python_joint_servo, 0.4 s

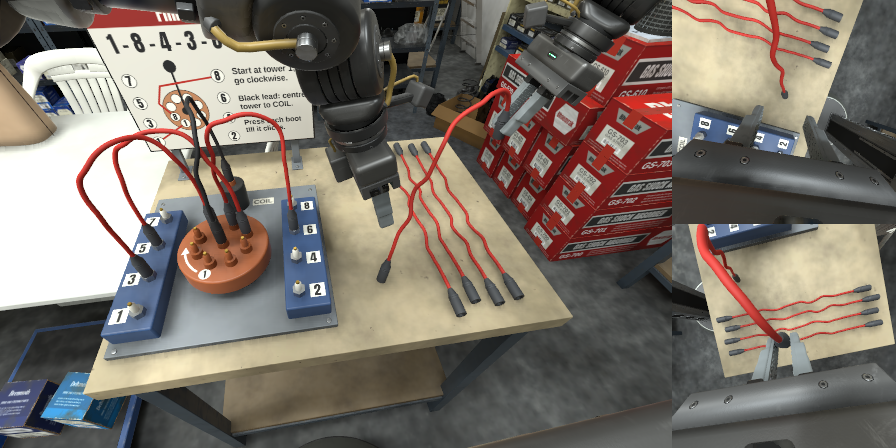R joints 136 49 -127 86 -73 46 39, 541 -384 248, 7 40 -91, 100 -3 6, 18. L joints 123 -7 -100 93 -56 27 113, 435 -134 204, 1 -28 -96, -100 -5 0, 56. Torso joints 668. Base. Head -10 48. Camera 128 -14 512, 66 -12 -74, -18 -98 0
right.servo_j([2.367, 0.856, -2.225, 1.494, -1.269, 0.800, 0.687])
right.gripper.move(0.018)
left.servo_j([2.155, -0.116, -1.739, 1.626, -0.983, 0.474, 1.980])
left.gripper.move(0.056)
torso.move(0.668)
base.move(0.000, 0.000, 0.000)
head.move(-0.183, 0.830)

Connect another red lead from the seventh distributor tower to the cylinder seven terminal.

right.servo_j([2.302, 1.024, -2.159, 1.514, -1.207, 0.814, 0.823])
right.gripper.move(0.000)
left.servo_j([2.053, -0.203, -1.801, 1.588, -0.972, 0.375, 1.976])
